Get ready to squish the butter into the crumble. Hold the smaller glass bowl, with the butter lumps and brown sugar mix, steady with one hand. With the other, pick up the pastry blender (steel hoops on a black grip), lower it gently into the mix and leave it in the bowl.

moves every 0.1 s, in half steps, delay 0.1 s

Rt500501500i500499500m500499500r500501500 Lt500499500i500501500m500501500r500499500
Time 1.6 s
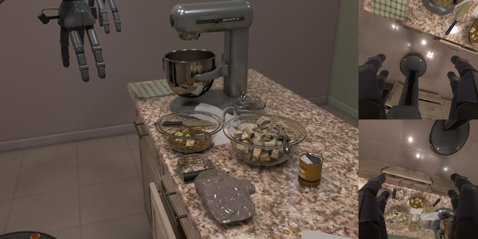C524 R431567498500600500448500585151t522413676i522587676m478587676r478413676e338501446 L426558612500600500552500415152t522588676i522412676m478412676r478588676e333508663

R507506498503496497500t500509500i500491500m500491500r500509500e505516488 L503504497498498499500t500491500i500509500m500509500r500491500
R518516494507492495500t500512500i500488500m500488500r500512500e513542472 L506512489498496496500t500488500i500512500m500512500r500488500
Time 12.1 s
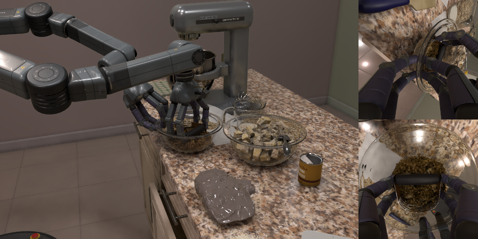C524 R504636537506600495435500424097t522440676i522557676m478558676r478441676e412577481 L480633545561576478571435474001t522512675i522492675m478492675r478513675e361551625

hold
hold
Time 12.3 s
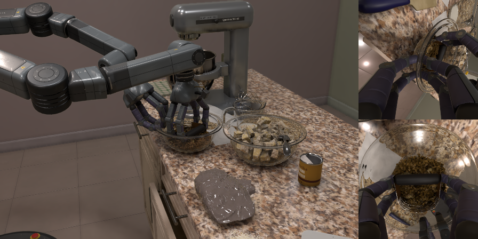C524 R504636537506600495435500424097t522440676i522557676m478558676r478441676e412577481 L480633545561576478571435474001t522512675i522492675m478492675r478513675e361551625

hold
Ri500467496r500534496
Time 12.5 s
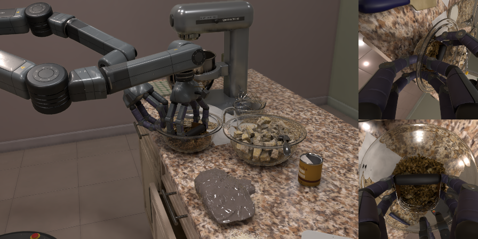C524 R504636537506600495435500424097t522440676i522557676m478558676r478441676e412577481 L480633545561576478571435474001t522512675i522492675m478492675r478513675e361551625

Rt500516499i500475498m500475498r500526498
Rt500503501i500494501m500494501r500507501
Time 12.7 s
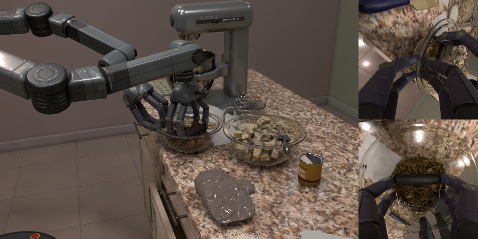C524 R504636537506600495435500424097t522440676i522557676m478558676r478441676e412577481 L480633545561576478571435474001t522512675i522492675m478492675r478513675e361551625

Rt500493500i500509500m500508500r500493500
Rt500492500i500511500m500511500r500491500
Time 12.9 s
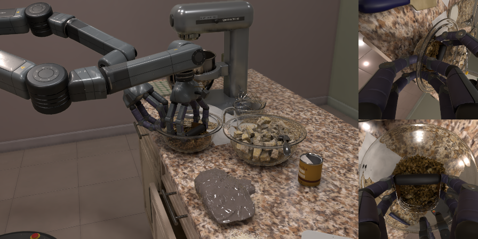C524 R504636537506600495435500424099t522439676i522558676m478559676r478440676e412577481 L480633545561576478571435474001t522512675i522492675m478492675r478513675e361551625

Rt500492499i500512499m500511499r500490499 L500498500
Rt500497500i500505500m500505500r500495500
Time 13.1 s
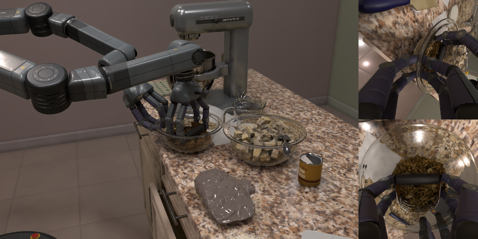C524 R504636537506600495435500424113t522433676i522566676m478566676r478434676e412577481 L480633545561576478571435474001t522512675i522492675m478492675r478513675e361551625

Ri500501500r500499500
hold
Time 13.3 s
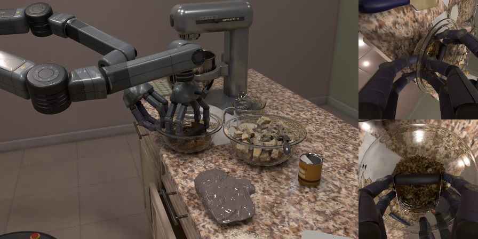C524 R504636537506600495435500424118t522431676i522569676m478569676r478431676e412577481 L480633545561576478571435474001t522512675i522492675m478492675r478513675e361551625

Rm500499500
R500496500 Lt500488494i500519490m500521489r500479490
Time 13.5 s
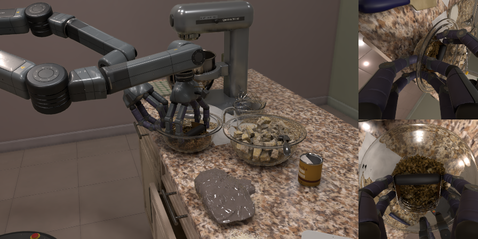C524 R504636537506600495435500424118t522432676i522569676m478569676r478431676e412577481 L480633545561576478571435474001t522512675i522492675m478492675r478513675e361551625

R501484498 Lt500495498i500508497m500508497r500492497
R503470497 Lt500501500i500499500m500499500r500501500
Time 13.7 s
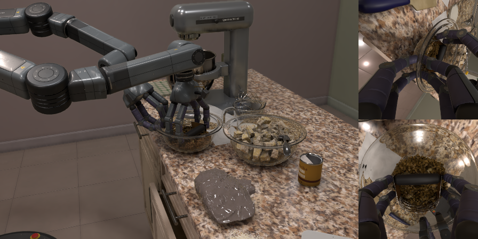C524 R504635537506600495435500424118t522432676i522569676m478568676r478431676e412576481 L480633545561576478571435474002t522512675i522492675m478492675r478513675e361551625

R505452494 Lt500502500i500498500m500498500r500502500
R508440494 Lt500503500i500497500m500497500r500503500
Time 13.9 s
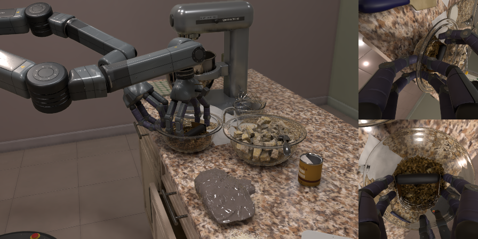C524 R505632536506600495435500424118t522432676i522569676m478568676r478431676e413575481 L480633545561576478571435474005t522514675i522490675m478491676r478514676e361551625

R508436491 Lt500504500i500496500m500496500r500504500
R506436487 Lt500511500i500485500m500485500r500511500
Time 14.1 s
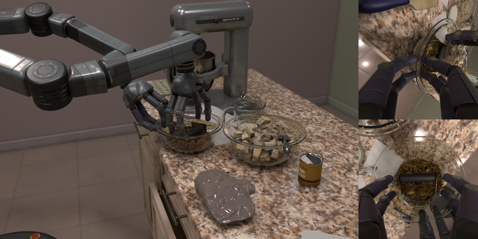C524 R506625535506600495435500424118t522432676i522569676m478568676r478431676e413572481 L480633545562575478571434474008t522515675i522489675m478489675r478516676e361551625

R505436475 Li500485500m500485500
R502436463 L497498500
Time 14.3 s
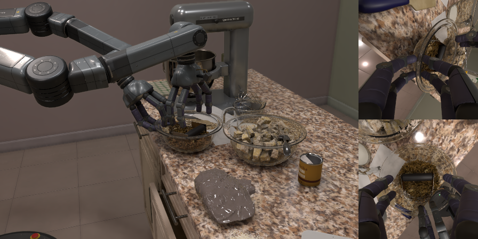C524 R506618534506600495435500424118t522432676i522569676m478568676r478431676e414570481 L480633545562575478571434474022t522522675i522481675m478481675r478522676e361551625

R498440449 L490490502t500502501
R495446444 L482478506t500501501i500499501
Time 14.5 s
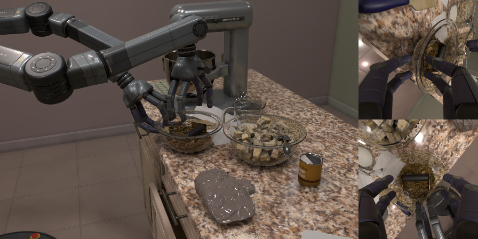C524 R507611529506600495435500424118t522432676i522569676m478568676r478431676e413568478 L480633545562575477571434474033t522526675i522474675m478474675r478526676e361550626

R495460452 L471464513
R496474468 L463454516
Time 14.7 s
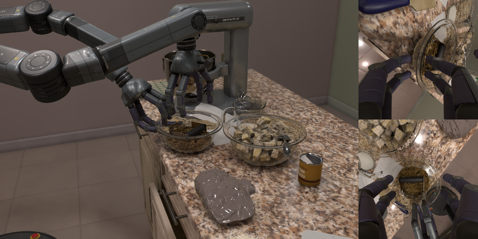C524 R506606522506600495435500424118t522432676i522569676m478568676r478431676e412566476 L478630546562575478570434474034t522526676i522473676m478474675r478526676e361545629

R499486486 L460450517
L459452515
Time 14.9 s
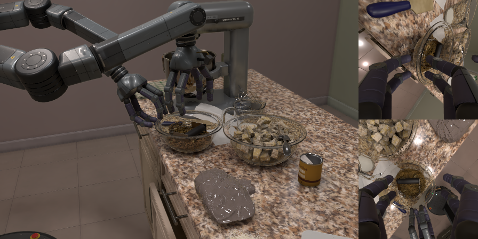C524 R506604519506600495435500424118t522432676i522569676m478568676r478431676e411565475 L473624548562575478570434474034t522526676i522474676m478473675r478526676e359539633

R500500500 L467462512
L478474508
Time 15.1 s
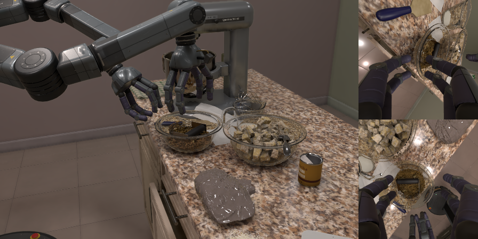C524 R506603520506600495435500424118t522432676i522569676m478568676r478431676e411565475 L469619550562575478570434474034t522526676i522474676m478473675r478526676e357534636

L489486504
L496494502
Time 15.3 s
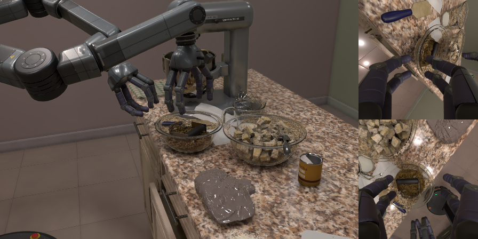C524 R506603519506600495435500424118t522432676i522569676m478568676r478431676e411565475 L467617550562575478570434474034t522526676i522474676m478473675r478526676e357533638

hold
hold
